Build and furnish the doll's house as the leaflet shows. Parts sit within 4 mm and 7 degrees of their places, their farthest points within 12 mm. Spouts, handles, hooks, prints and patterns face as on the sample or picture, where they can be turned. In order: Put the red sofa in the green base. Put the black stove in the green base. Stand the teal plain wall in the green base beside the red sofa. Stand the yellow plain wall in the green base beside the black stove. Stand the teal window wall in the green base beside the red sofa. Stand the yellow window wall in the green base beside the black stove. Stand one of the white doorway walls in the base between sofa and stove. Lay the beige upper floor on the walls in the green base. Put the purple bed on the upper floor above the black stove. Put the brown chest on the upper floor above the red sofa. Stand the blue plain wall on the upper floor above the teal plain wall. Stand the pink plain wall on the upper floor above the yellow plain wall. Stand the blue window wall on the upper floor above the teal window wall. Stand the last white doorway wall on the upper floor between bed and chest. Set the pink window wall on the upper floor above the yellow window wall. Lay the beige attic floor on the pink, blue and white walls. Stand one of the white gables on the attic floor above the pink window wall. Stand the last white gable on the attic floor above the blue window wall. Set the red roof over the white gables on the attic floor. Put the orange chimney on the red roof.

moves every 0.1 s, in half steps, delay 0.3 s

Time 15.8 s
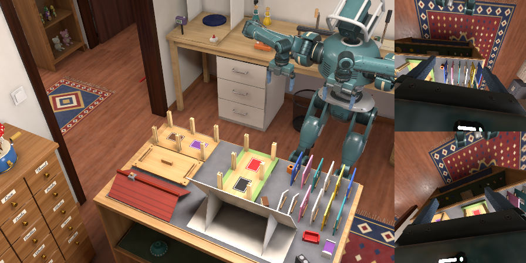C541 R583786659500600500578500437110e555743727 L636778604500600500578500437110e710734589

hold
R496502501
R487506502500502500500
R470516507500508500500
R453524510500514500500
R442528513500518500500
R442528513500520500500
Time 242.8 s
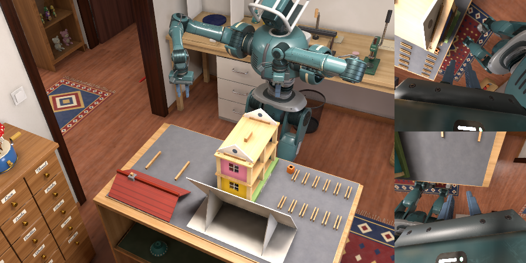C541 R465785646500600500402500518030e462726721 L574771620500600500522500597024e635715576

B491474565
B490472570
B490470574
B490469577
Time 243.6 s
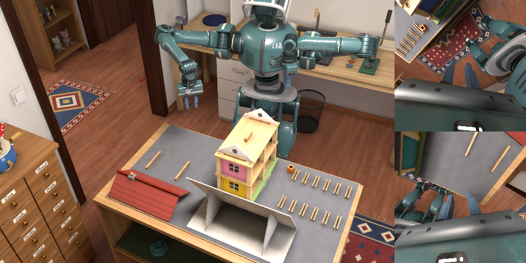C541 R476785622500600500402500480030e445726689 L587771638500600500484500599024e660715621

B489467582
R500500500500502500500 B489468581
R500500500 B489469578
R500500500500500500500 B489469576
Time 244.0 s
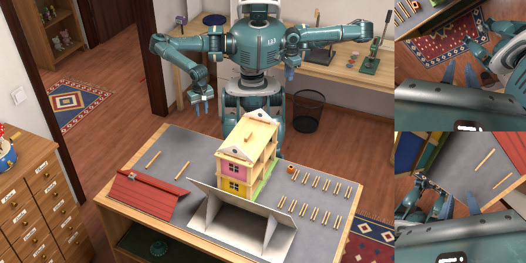C541 R488785609500600500410500456030e441726667 L591771652500600500460500592024e666715654

B490470573
B491472569
B491475564
B492477558
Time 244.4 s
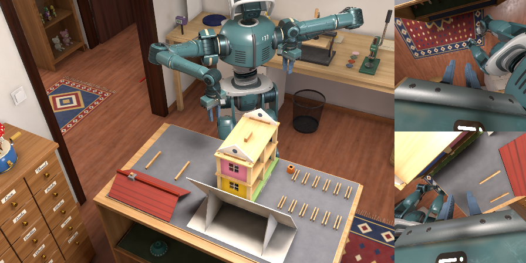C541 R502785600500600501423500436030e443726645 L592771667500600500439500579024e665715686

B492479552
B493481546
B494484540
B495487533
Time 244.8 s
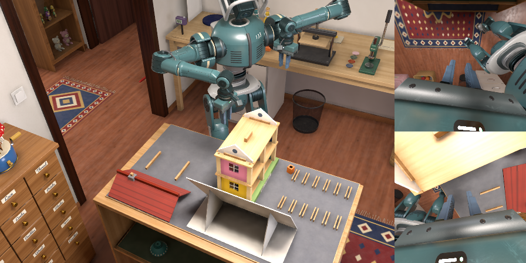C541 R515785595500600500437500422030e448726627 L590771678500600500425500566024e657715712

B496491525
B497494517
B499496509
hold
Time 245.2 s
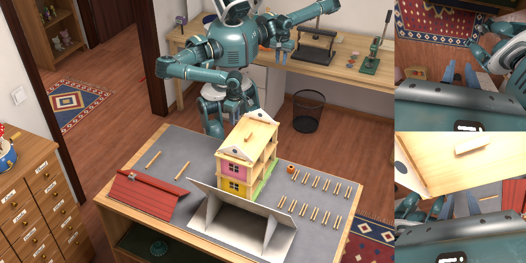C541 R523785593500600500448500415030e453726616 L587771685500600500417500556024e650715727

hold
hold
hold
hold
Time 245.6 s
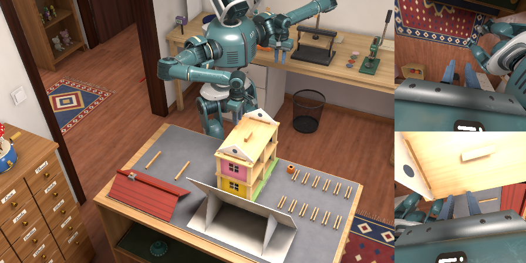C541 R526785592500600500450500413030e454726614 L586771686500600500415500553024e648715730

hold
R488504494
R473508490
R447516482
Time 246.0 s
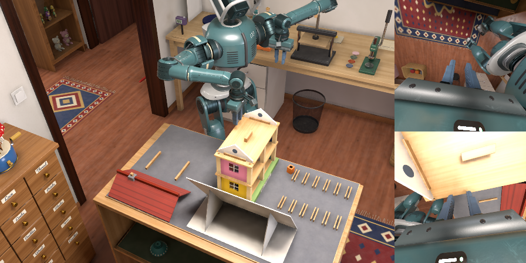C541 R526785592500600500450500413030e454726614 L586771686500600500415500553024e648715730

R424522472
R411528467
R404530464
R401530464
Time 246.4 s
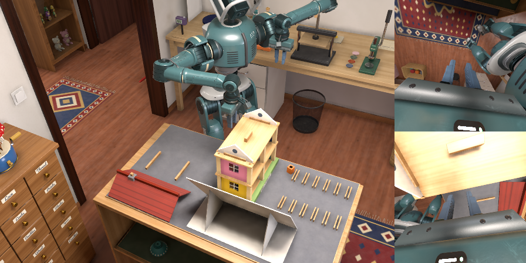C541 R518787589500600500450500413030e449729615 L586771686500600500415500553024e648715730

R403528463
R403530463e452526536
R404530464
R403528463499500498500
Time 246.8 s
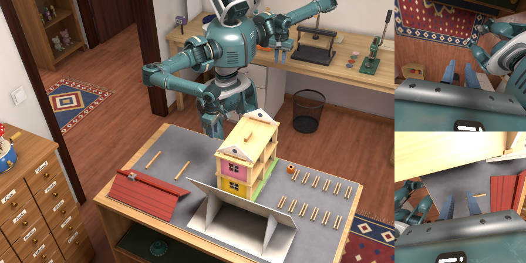C541 R496794581500600501450500413030e435737621 L586771686500600500415500553024e648715730

R403530463
R401530461
R403530463498498501500
R403530463
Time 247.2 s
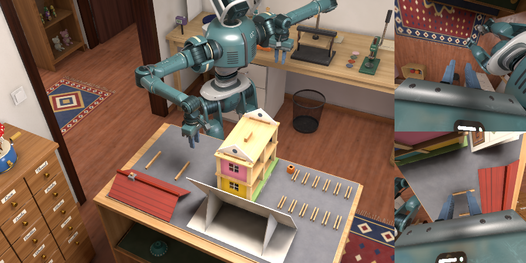C541 R475800573501600501450501413030e426744629 L586771686500600500415500553024e648715730

R401530461
R401530461
R403532463
R405536463
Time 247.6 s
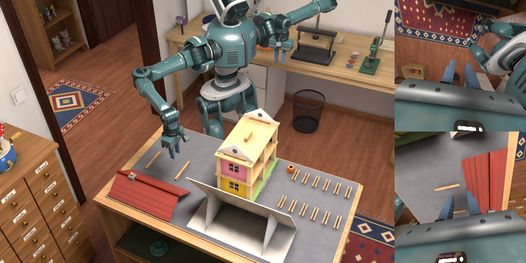C541 R453807565501600501451501413030e422748633 L586771686500600500415500553024e648715730

R408540464
R423542470
R445542476
R470538487
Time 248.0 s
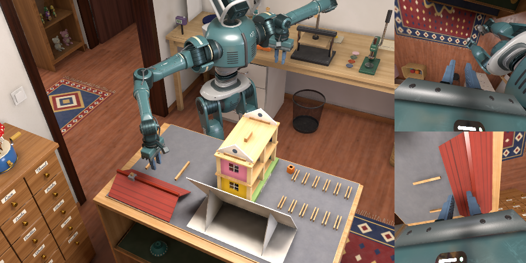C541 R432815558501600501451502413030e423749631 L586771686500600500415500553024e648715730

R489532496500500503500
R497518500
hold
hold
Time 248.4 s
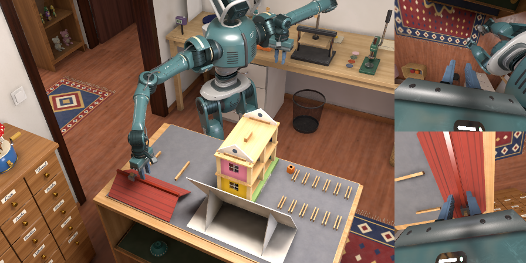C541 R422823554501600501451501413030e428750626 L586771686500600500415500553024e648715730

R501512502
R501526502
R501540502
R501546502499502498500
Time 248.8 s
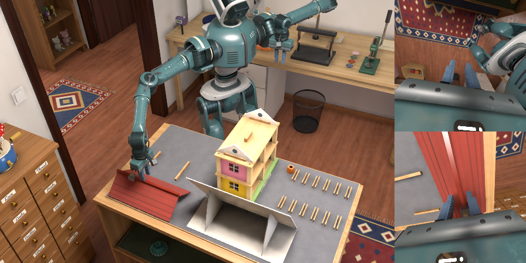C541 R422825553501600501451501413030e429751625 L586771686500600500415500553024e648715730

R498540501
R500526500500500500500
hold
R500502500
